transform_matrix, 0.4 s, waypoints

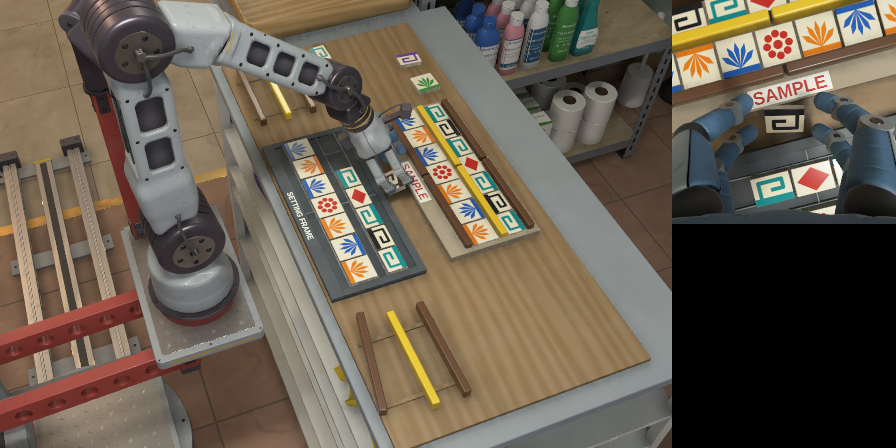R 736 4 61, 47 -11 -88, -23 -97 -1, 59, tips 18 -38 147, 18 37 147, -18 38 147, -18 -38 147. Base. Camera 245 -946 1165, 23 60 -77, 93 -36 0
matrix: 0.851 -0.234 0.470 0.736 -0.207 -0.972 -0.108 0.004 0.482 -0.005 -0.876 0.061; gripper: 0.059; thumb: 0.018 -0.038 0.147; index: 0.018 0.037 0.147; middle: -0.018 0.038 0.147; ring: -0.018 -0.038 0.147
base: 0.000 0.000 0.000

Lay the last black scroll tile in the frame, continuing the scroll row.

matrix: 0.852 -0.232 0.470 0.742 -0.205 -0.973 -0.109 0.003 0.482 -0.004 -0.876 0.048; index: 0.018 0.038 0.147
